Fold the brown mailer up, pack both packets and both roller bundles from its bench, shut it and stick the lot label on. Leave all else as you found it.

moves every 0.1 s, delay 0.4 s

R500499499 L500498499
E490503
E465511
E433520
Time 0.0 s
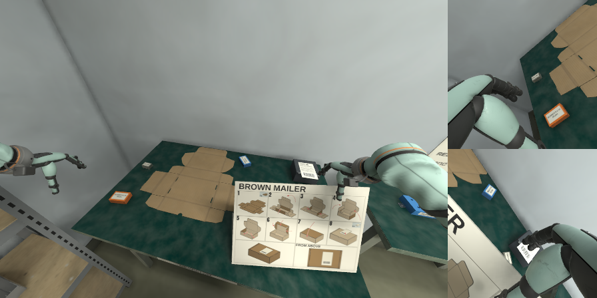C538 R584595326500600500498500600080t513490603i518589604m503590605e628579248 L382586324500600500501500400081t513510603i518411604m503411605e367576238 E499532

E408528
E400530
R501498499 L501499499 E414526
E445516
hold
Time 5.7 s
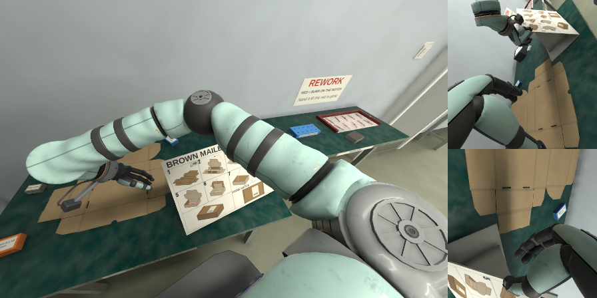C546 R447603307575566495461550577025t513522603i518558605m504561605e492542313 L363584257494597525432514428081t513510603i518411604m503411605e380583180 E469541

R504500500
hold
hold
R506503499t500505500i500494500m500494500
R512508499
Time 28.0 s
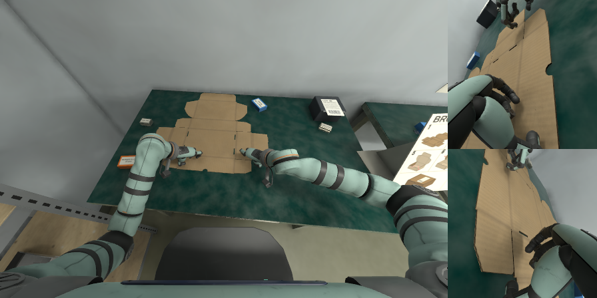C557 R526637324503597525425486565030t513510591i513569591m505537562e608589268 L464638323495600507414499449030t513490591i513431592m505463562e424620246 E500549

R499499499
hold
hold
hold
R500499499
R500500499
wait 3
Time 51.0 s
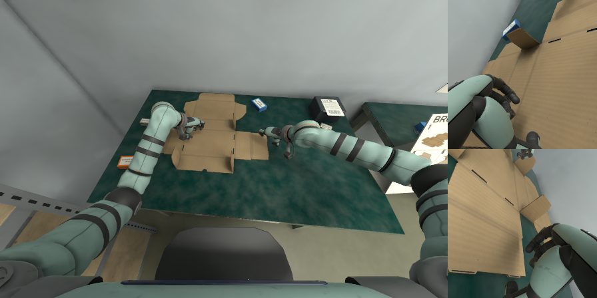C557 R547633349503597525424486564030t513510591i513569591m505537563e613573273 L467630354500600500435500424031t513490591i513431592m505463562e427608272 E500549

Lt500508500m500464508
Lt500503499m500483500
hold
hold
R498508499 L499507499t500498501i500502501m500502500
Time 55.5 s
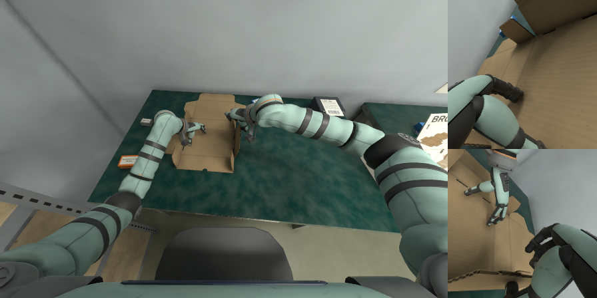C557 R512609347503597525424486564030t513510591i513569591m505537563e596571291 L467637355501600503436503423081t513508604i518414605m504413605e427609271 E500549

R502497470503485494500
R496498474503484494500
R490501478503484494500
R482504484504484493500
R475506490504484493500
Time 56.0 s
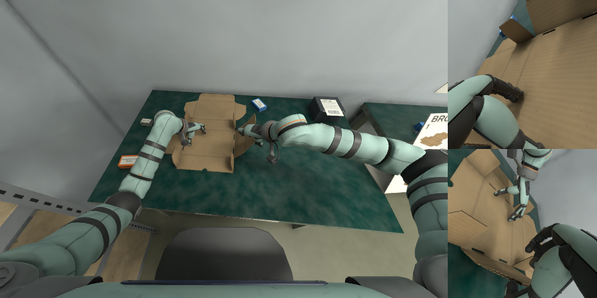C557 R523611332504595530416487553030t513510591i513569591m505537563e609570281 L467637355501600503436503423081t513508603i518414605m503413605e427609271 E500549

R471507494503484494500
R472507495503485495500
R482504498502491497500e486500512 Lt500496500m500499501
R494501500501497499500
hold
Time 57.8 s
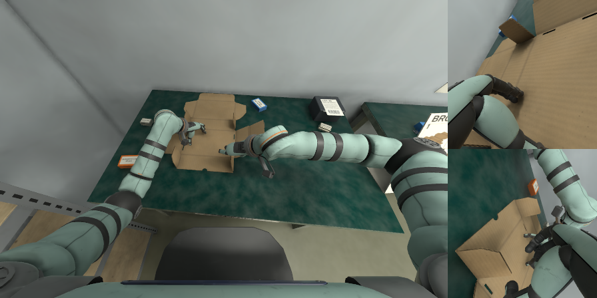C557 R508614320504591542401500511030t513510591i513569591m505537563e601570289 L467637355501600502436502424080t513506603i518414605m503414605e427609271 E500549

Rt497483508i504514506m499550534
Rt500488503i504506502m500539519
Rt499495500i503503500m500524503
Rt500498500m500512500
Rm500508499
hold
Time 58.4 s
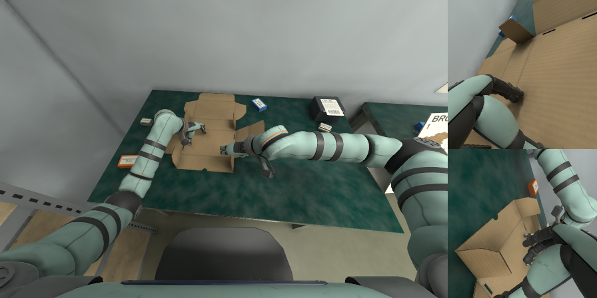C557 R508614320504590542401500511074t513493604i516588604m503571605e601570289 L467637355501600502435502424080t513506603i518414605m503413605e427609271 E500549

hold
hold
R500506501t500506501i500495501m500495500
R500513501
R500516500i500495501m500494500
R500515500t500503501i500495500m500494500
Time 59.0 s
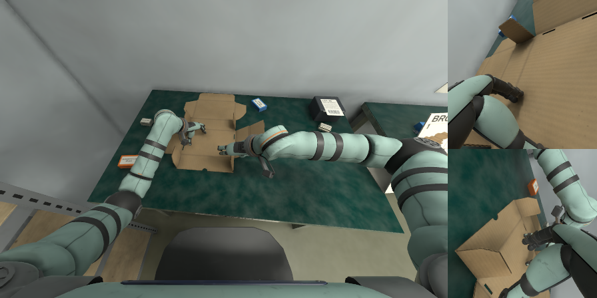C557 R508614320504590542401500511080t513490603i518589604m504590605e601570289 L467637355501600502435502424080t513506603i518414605m503413605e427609271 E500549

R500515501i500495500m500494500
R500514501t500502500i500496500m500495500 Lm500498502
R500509501t500502500i500496500m500495500
Ri500495500m500495500 Lt501497501
Rt500502499m500495500
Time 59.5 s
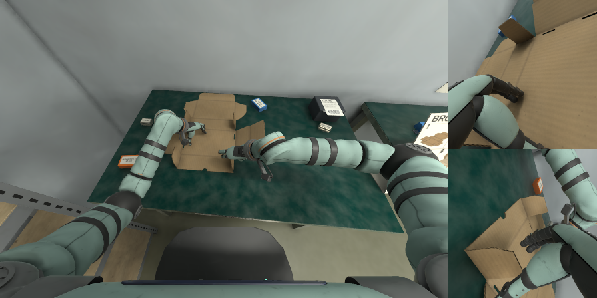C557 R508621320504591542401500511075t512495604i518583606m504583605e601574287 L467637355501600502435502424080t513506603i518414605m503413605e427609271 E500549

Rt500503500i500496500m500495500
Rt500504500i500495500m500495500
Rt500504500i500495500m500495500
Rt500504500i500495500m500495500
Rt500504500i500495500m500495500 Lm500498501
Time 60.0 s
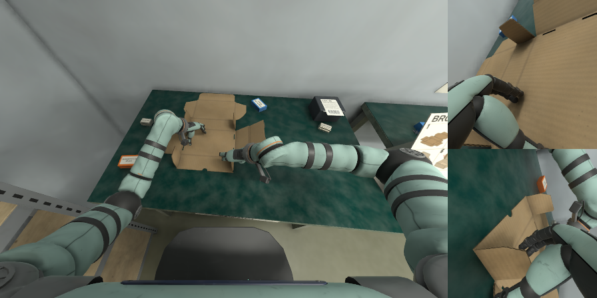C557 R508625320504590542401500511063t513499605i518575605m504575605e600576286 L467637355501600503436503424080t513506603i518414605m503414606e427609271 E500549

Rt500504500i500495500m500495500
Rt500504500i500495500m500495500 Lt502497501
Rt500504500i500495500m500495500
Rt500504500i500495500m500495500 Lm500497500
Rt500504500i500495500m500495500 Lt502497500
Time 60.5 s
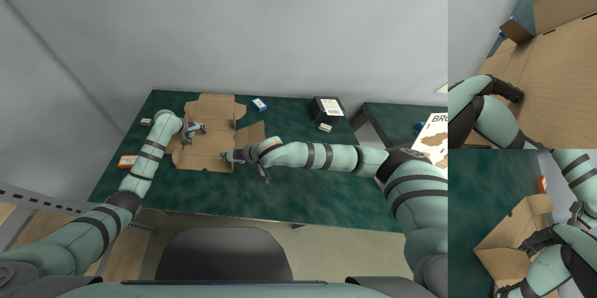C557 R508625320504590542401500511051t513504605i518568605m504568605e600576286 L467637355501600503436503424080t513506603i518414605m503414606e427609271 E500549

Rt500504500i500495500m500495500
Rt500505500i500495500m500495500
Rt500505500i500494500m500495500
Rt500505500i500494500m500495500 Lt502497501
Rt500506500i500494500m500495500
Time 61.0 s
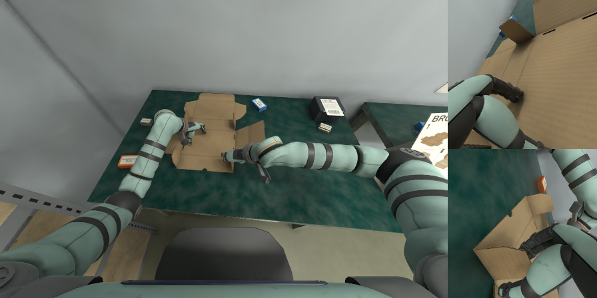C557 R508625320504591542401500511038t513510605i518561605m504560605e600576286 L467637355501600502435502424080t513506604i518414605m504414605e427609271 E500549

Rt500506500i500494500m500495500
Rt500506500i500494500m500495500
Rt500506500i500494500m500495500
Rt500506500i500494500m500495500
Rt500506500i500494500m500495500
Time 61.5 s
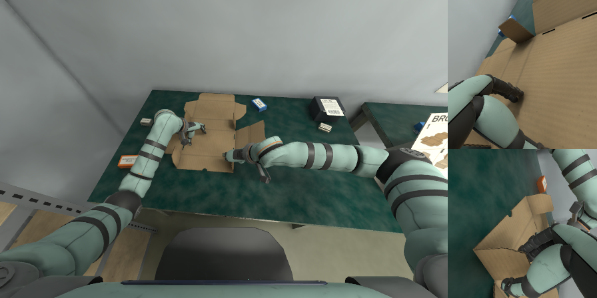C557 R508625320504591542401500511023t513517605i518552606m504553605e600576286 L467637355500600502435502424080t513506603i518414605m504413605e427609271 E500549

Rt500506500m500495500 Lt501497500
Rt500506500
Rt500506500 Lm500497502
Rt500509497i499494497m500498498
Rt502520491i498485493m500494496
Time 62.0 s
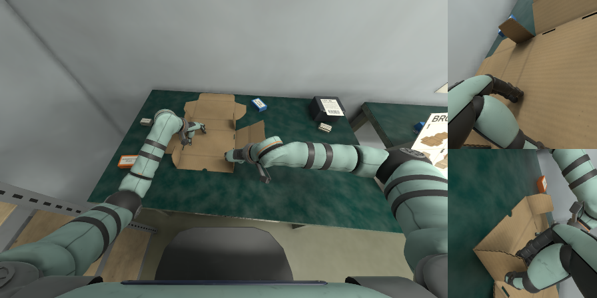C557 R508625320504591542401500511005t513526605i518543606m504545605e600576286 L467637355500600502435502424080t513506604i518414605m504413605e427609271 E500549

R500498503498500500500t504530484i497478488m500491494
R500496506496500500500t504532483i497479488
R501494511494500500500t504532483i497479487m501492496
R501493515492500501500 Lm500498501
R501492518490500501500 Lt501497501
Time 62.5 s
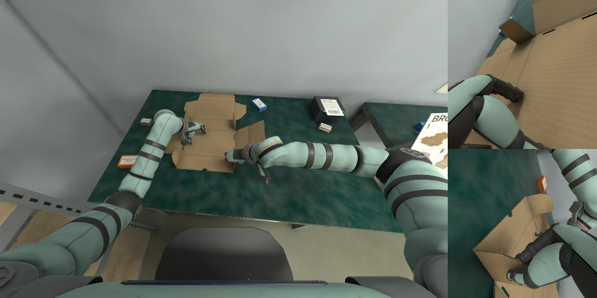C557 R508625320504591542401500511000t513530605i518539605m504541604e600576286 L467637355501600503435502424080t513506603i518414605m504413606e427609271 E500549

R502493520489500501500m502491495
R501495521489500502500 Lt499498501
R500497522489500502500 Lm502501500
R501501523489500501500 Lt497500500
R501505522489500501500 Lm503503501
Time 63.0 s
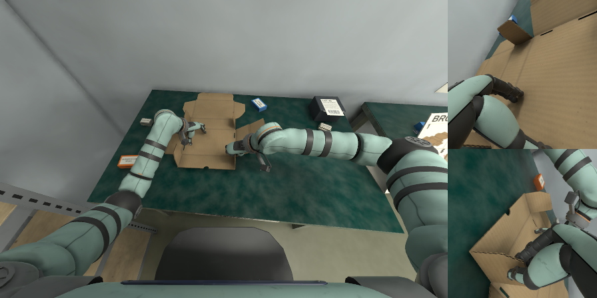C557 R509623326503596528401500511000t512530604i518539604m502541605e598568291 L467636355500600502436502423079t515504604i518414605m502411606e427609271 E500549

R502510521490500501500 Lm503503501
R502513519490500501500 Lt497500500m503504501
R501516516490500501500m497489493 Lm503505501
R501518513491500500500 Lm503506501
R502517509493500500500 Lt496500500
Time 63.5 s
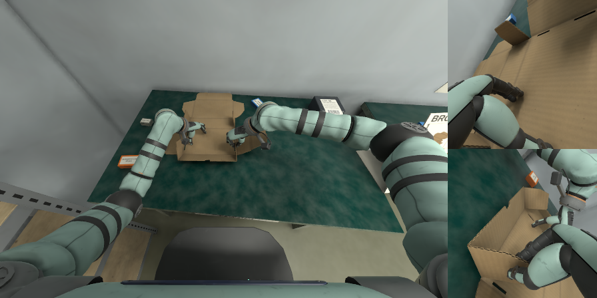C557 R509623336501600509401500511000t513531604i518539604m507542605e593565296 L467637355500600501436501423078t515502604i518414605m502410605e428609272 E500549

R502515505495500500500 Lm502506502
R501512501t507531484i497480488 Lm501506502
R501509498499499499500 Lt495500499i499499500
R501508497 Lm500506502
Rt509530484 Lm500507502
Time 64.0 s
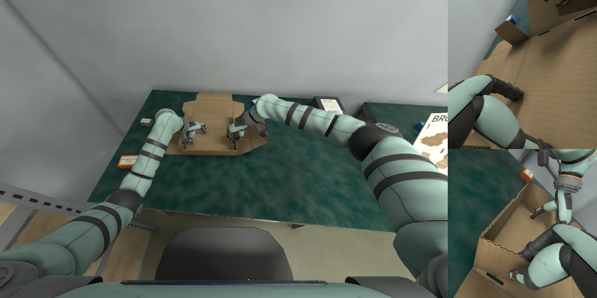C557 R509627343498600491401499512000t511531604i518539604m505542605e584569298 L468637355500600501436501423078t515503604i518414605m504411604e428609272 E500549

Lt494499500
hold
Lm500508502
R499499500500500500500
hold
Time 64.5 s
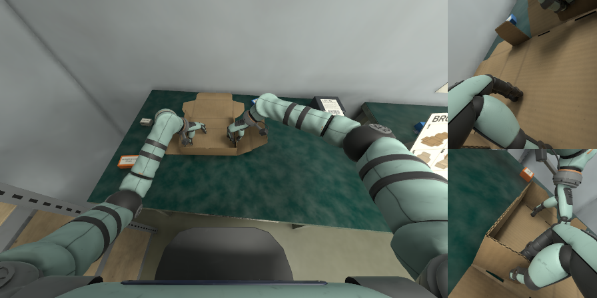C557 R510629344498599488401499511000t511531604i518539604m505542605e583570298 L468637355500600501436501423079t515503603i517413605m504412605e428609271 E500549

R500502500t508531483m499488492 Lt494498500
Lm501509502
hold
R499500501500500500500
hold
Lm501510502
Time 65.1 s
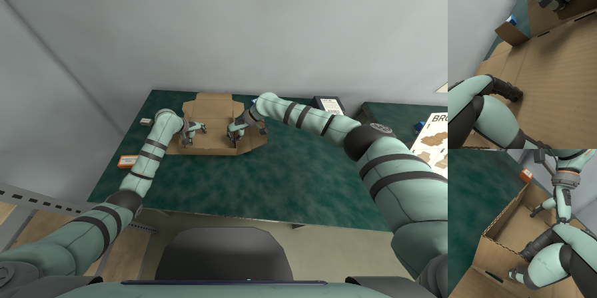C557 R509628344498599488401499512000t512531604i518539604m505542605e582570298 L468637355500600501436501423078t514503604i517413605m503412605e427609271 E500549

hold
Rt506523490i498485492m500491494 Lt494498500
Rt502507498i499496498m500497499
Rt500499500i500501500m500501500 Lm501510502
Rt500499500i500501500m499501500
Rt500499500i500502500m500502500 Lt494498500m501511502
Rt500498500i500502500m500503500 Lt495498500
Rt500495499i501512501m500508499
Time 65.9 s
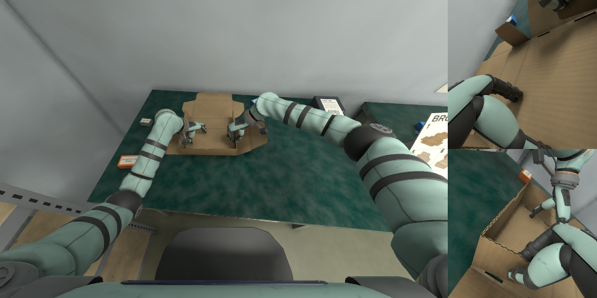C557 R509628344497599488401499512000t513529604i518540605m505543606e582570298 L468637355500600502436502423078t513504604i517413605m503412605e427609271 E500549

Rt500489499i500517500m500512499 L496510498498501501500t497498500
Rt500486500i500519500m499513500 Lt498498500
Rt500483501i500518500m499515501 Lt499498500
Rt500482501i500518501m499516501
Rt500482500i500518500m499518500 Lt500499500m500511501
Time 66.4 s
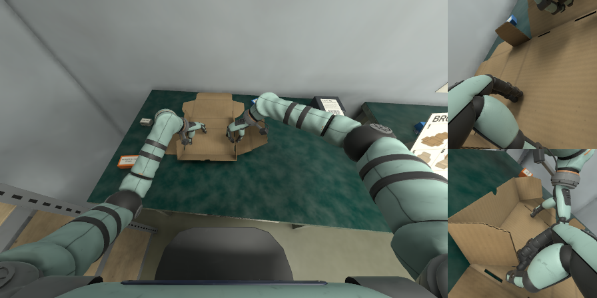C557 R509628344497599488401499512009t513525604i518547605m505548605e582570298 L468637355501600502436502423078t510504604i517413605m504413605e427609271 E500549

Rt500482499i500518500m499521500 Lt501499500
Rt500486498i500514499m500520499 Lm500512501
Ri500509498 L497510497t502499500
Ri500504498 Lt502499501
Lt503499501
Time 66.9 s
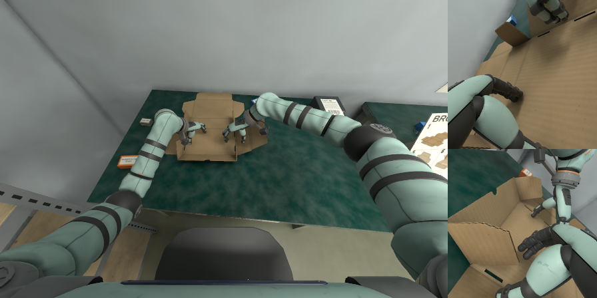C557 R509628344497599488401499512061t513501605i518576606m504572606e583570298 L468637355501600502435502424078t510503603i517413605m504412605e427609271 E500549

Lm499512502
Lt504499501
Lt505499500
Lm500512502
Lt506500500m500513502
R499497498
R499490494500500499500 Lt506501500
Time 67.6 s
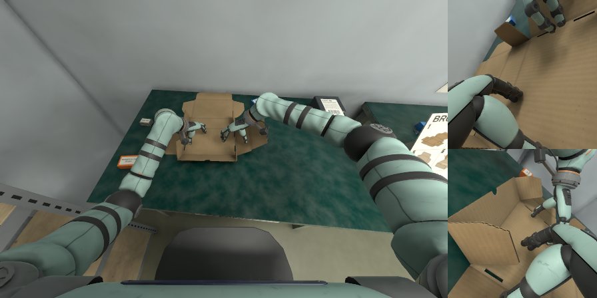C557 R509628344497599488401499512080t512490603i518585605m504589605e583570298 L468637355500600502435501424078t510503604i517413605m504413605e427609271 E500549

R500482491 Lt507500500m499513502
R500476491501503499500 Lt507500500
R499474491501507498500 Lt508500500
R499476490501512497500
R499480489502515496500 Lm499514501
R498482489502517496500 Lt508500500
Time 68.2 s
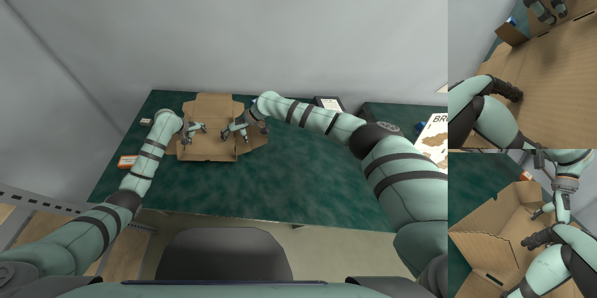C557 R510624342498599489401500512080t513490603i518585605m504589605e585567297 L468637355500600502435502424078t511504603i517413605m504413605e427609271 E500549

R496484490501517496500
R493488490501517497500 Lt508500500
R488494490501518498500
R483500490501518498500e487491507 Lm499512502
R480504490500518498500 Lm499511502
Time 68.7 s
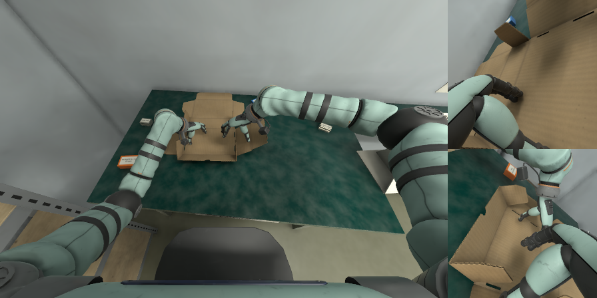C557 R510611336502600493407505538080t513490603i518585605m504589605e593553297 L468637355500600502434502425078t512504603i517413605m504413605e427609271 E500549

R478506490500518499500
R476508491500519499500 Lm499510502
R476509491500519499500
R476509491500518499500 Lt504500500
R477510491501517499500 Lm499509502
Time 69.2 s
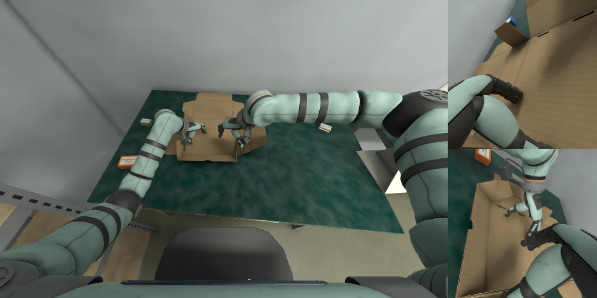C557 R503611331504600493423508563080t513489603i518585605m504589605e589549300 L468637355501600502435502424077t515504603i517413605m503415605e427609271 E500549

R480512492501515499500 Lt503500500
R485517495500512500500 Lt502500500m500508502
R489522497500508500500
R494527499500504500500 Lt501500500
R498528501
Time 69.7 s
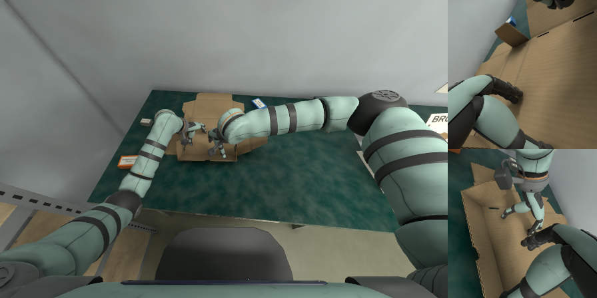C557 R491616326504600493449508586080t513489603i518585605m504589605e574553305 L468637355501600502435502424077t516504603i517413605m503415605e427609271 E500549

R500522506498500499500 Lm499507502
R500514511495500498500 Lt500501500
R500505516492500497500 Lt499500500
R500499520491500496500
R500497522490500495500 Lm500506502
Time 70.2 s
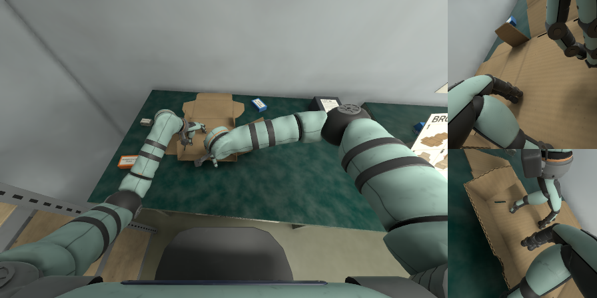C557 R486630325504600492461509592080t513489603i518585605m504589605e565563304 L468637355501600502435502424077t516504603i517413605m503415605e427609271 E500549

R500498523488500495500t499505502 Lt499500500
R500500522488500495500t497509503
R501503519489500495500t497512504 Lt499501500
R500506513493500497500t497515506 Lm501506501
R500509508497500499500t497516506
